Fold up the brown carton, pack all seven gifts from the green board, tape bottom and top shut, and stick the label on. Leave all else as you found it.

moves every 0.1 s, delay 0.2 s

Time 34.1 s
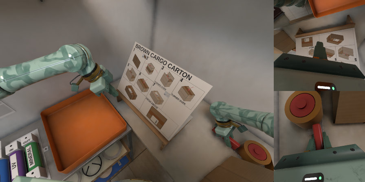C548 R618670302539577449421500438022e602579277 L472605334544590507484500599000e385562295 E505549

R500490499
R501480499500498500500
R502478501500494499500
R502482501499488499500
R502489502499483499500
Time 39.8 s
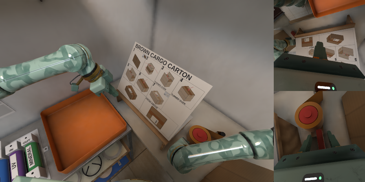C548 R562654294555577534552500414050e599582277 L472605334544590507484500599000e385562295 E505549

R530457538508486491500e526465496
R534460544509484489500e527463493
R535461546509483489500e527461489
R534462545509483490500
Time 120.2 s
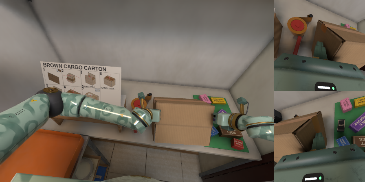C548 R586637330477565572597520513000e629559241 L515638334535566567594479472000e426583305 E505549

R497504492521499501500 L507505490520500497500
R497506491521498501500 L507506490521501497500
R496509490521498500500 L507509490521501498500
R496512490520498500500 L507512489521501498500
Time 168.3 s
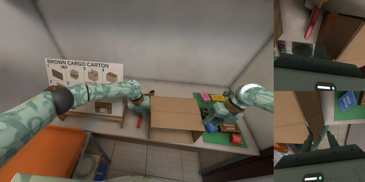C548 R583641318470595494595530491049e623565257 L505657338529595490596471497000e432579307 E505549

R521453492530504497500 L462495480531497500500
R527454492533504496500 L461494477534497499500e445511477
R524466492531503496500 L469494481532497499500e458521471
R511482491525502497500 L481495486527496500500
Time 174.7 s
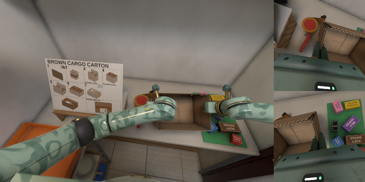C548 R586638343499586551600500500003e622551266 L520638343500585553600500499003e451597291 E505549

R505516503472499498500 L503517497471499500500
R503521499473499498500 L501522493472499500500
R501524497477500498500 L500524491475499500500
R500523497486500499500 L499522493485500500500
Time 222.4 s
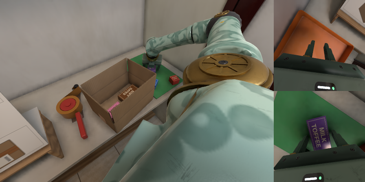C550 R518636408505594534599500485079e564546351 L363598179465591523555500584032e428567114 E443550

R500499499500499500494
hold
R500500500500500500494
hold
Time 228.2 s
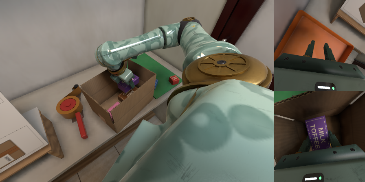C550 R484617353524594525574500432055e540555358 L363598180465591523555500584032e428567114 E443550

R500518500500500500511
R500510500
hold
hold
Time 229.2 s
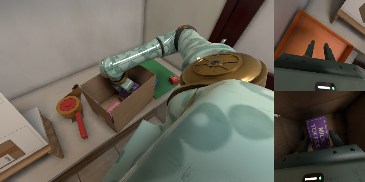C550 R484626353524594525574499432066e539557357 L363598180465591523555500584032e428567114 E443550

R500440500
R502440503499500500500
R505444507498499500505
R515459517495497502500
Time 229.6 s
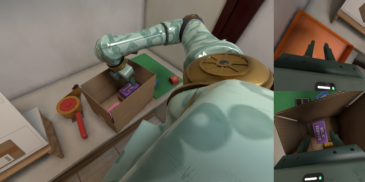C550 R484602353522594525574501432066e542547358 L363598180465591523555500584032e428567114 E443550

R525477528491495504506
R535492537488494505500
R539502539487492507500
R537515528487491508500
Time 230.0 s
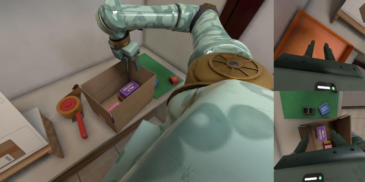C550 R491587362517597517577498437077e556542354 L363598180465591523555500584032e428567114 E443550

R534526514487491509500
R530539497487491509500e534497479
R527549486488491509503e528500480
R524556487489491509500
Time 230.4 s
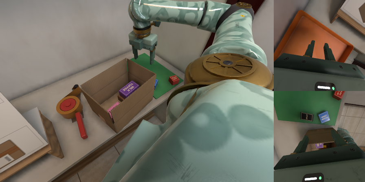C550 R506595371504600500585497447077e573540345 L363598180465591523555500584032e428567114 E443550

R521555494490492508500
R513534500
R505513500
hold
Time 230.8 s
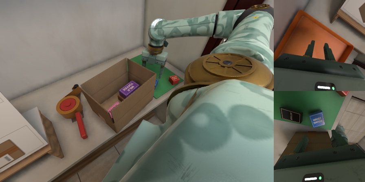C550 R515617368493599484590499457080e578540341 L363598179465591523555500584032e428567114 E443550

hold
hold
hold
R500512508
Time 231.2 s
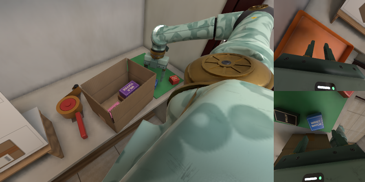C550 R516618368493599485591500458080e578540341 L363598179465591523555500584032e428567114 E443550

R500525515499500501500
R500530515
R500528510
R501525503
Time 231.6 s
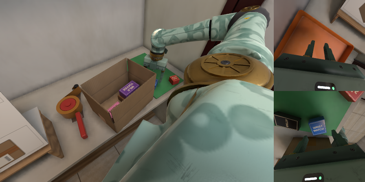C550 R515626372492598483590500457080e574541344 L363598179465591523555500584032e428567114 E443550

R501522500
R500514500
hold
hold
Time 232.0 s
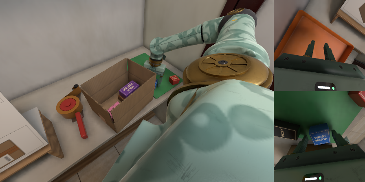C550 R516636373492598484591500458080e570543347 L363598179465591523555500584032e428567114 E443550

R500499499500500500494
R500499500
R500499500500500500494
R500499500500500500494
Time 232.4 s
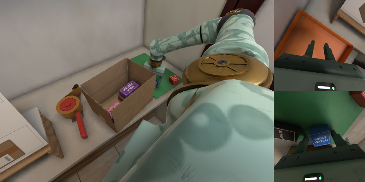C550 R515636373492598484591500458074e570543347 L363598179465591523555500584032e428567114 E443550

R500499500500500500494
R500500500500500500494
R500500500500500500494
R501500500500500500494
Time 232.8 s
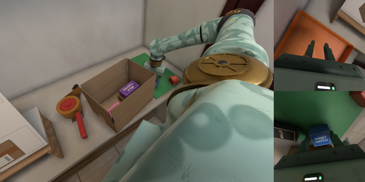C550 R515635373492598484591500458062e570543347 L363598179465591523555500584032e428567114 E443550

R501500500500500500494
R500500500500501500494
hold
R500500500500500500494
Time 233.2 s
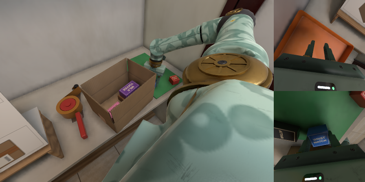C550 R516636373492598484590500457055e570543347 L363598179465591523555500584032e428567114 E443550

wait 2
R501480499501500500500
R501460500501498499500
R501445501501491500500
R500439502500484501500e514496490
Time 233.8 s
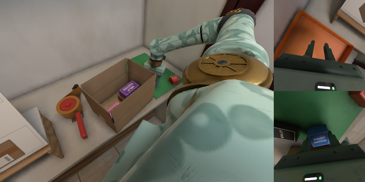C550 R516633373492598484590500457055e572543346 L363598179465591523555500584032e428567114 E443550

R497434503498477502500
R494435501496473502500
R491439496495470501500
R488446490497469501500
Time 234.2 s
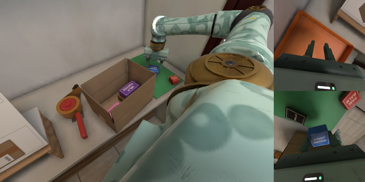C550 R515605374494598483598502481055e576540343 L363598180465591523555500584032e428567114 E443550

R484457481501468501500
R480469471506468501500
R475483460510468501500
R472493452513469502500
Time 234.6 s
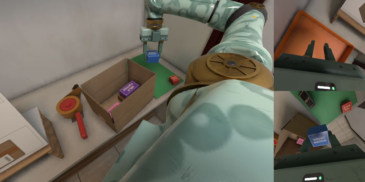C550 R511586370500598480598503520055e573539345 L363598179465591523555500584032e428567114 E443550

R470499447515468502500
R471500449515471503500
R481501467510481502500
R493500487
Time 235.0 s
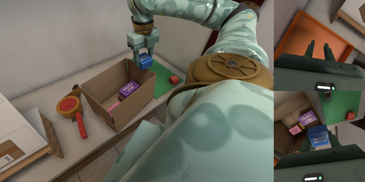C550 R498582348504600504576495565055e566540350 L363598180465591523555500584032e428567114 E443550

hold
hold
R500513499496500498500
R500527497493500496500
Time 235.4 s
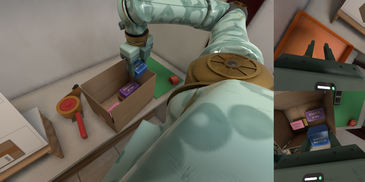C550 R495583343501599510568492572055e564540351 L363598179465591523555500584032e428567114 E443550

R501533497491500496500
R502533498491500496500
R502532497492500496500
R502532497493499496500
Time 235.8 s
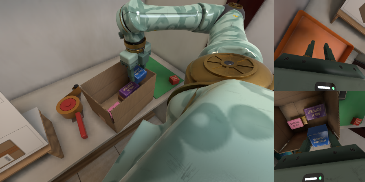C550 R495593342506600500568496573055e563542351 L363598179465591523555500584032e428567114 E443550

R501532498495500497500
R501533499496500498500
R501533499497500499500
R501534499
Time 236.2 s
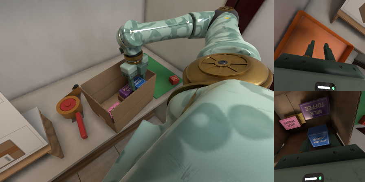C550 R496607341512599490568499573055e560545353 L363598179465591523555500584032e428567114 E443550

R500534499
R500533499e492505503
R501531500500500500500
R500528500
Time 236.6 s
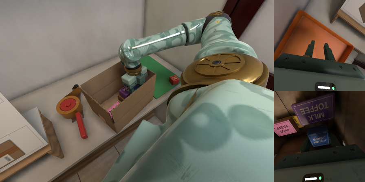C550 R496620341513598488568500573055e558548353 L363598179465591523555500584032e428567114 E443550

R501524499
R501518500500500501511
R500509500
R500502500500500500500
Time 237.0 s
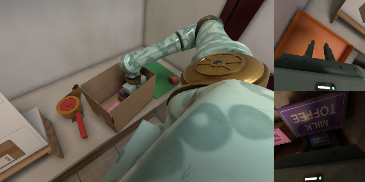C550 R496633341513598488568500574055e555550354 L363598180465591523555500584032e428567114 E443550

hold
hold
hold
R500476500
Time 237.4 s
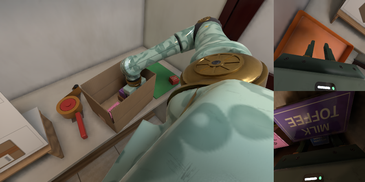C550 R496635341513598488568500573066e554551354 L363598180465591523555500584032e428567114 E443550

R500453500
R500442499
R501442499500500500500
R500441500
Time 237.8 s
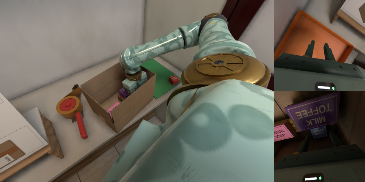C550 R496623341512599488568500574066e557548354 L363598180465591523555500584032e428567114 E443550

R500440500500501500504
R502440501501503499500
R505443504501506499533
R511453513502516499500
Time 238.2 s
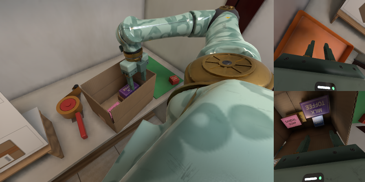C550 R496595341512599489569500572070e562542352 L363598180465591523555500584032e428567114 E443550

R517467524504527499500
R517481535505533499500
R512492543505535499500
R507499549505535499500
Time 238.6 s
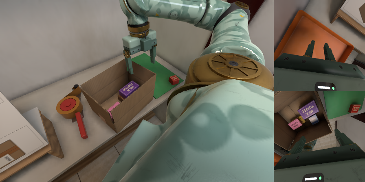C550 R501580350509599490589497545099e567540349 L363598180465591523555500584032e428567114 E443550

R505504551506535499500
R504512548506535499500
R503521543506535499500
R500534535505536500500
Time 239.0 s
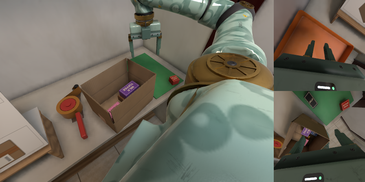C550 R504582370506600493600494496099e567540349 L363598180465591523555500584032e428567114 E443550

R498545528505535501500
R496552524505535501500
R496555522505535501500
R496557523505536502500
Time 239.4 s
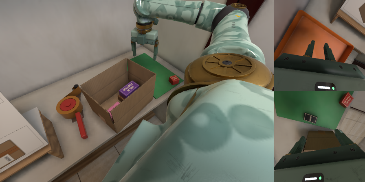C550 R503599383503600496585496447099e565542350 L363598180465591523555500584032e428567114 E443550

R496554523504533502500
R497535515503521501500
hold
R500501500
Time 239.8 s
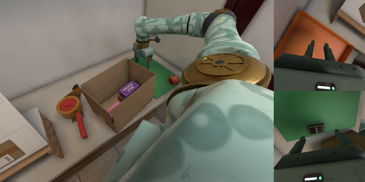C550 R502619392500600499554499416099e559546353 L363598179465591523555500584032e428567114 E443550

hold
R499503500
R495515501500499501500
R492527501500498501500
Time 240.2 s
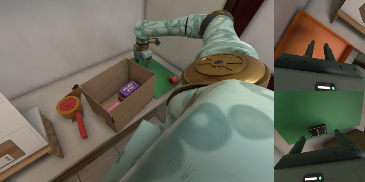C550 R501620392500600500554500416099e559546353 L363598180465591523555500584032e428567114 E443550

R493530500500498500500
R496527500
R498524500
R500522500
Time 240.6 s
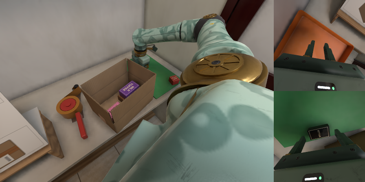C550 R499630393500600500555500417099e556549354 L363598179465591523555500584032e428567114 E443550

R500513500
R500504500
hold
R500499499500500500494
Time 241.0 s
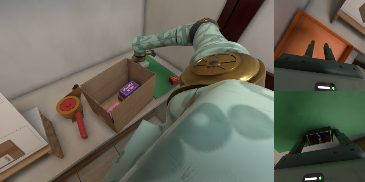C550 R499637393500600500555500417099e553552355 L363598179465591523555500584032e428567114 E443550

hold
R500500500500500500494
R500500500500500500494
R501500500500500500494
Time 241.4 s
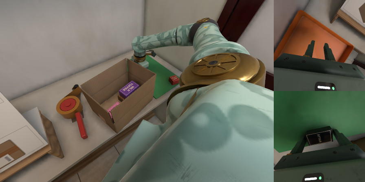C550 R499637393500600500555500417089e553552355 L363598180465591523555500584032e428567114 E443550

R501499500500500500494
R500499500500500500494
R500499500500500500494
R500500500500500500494
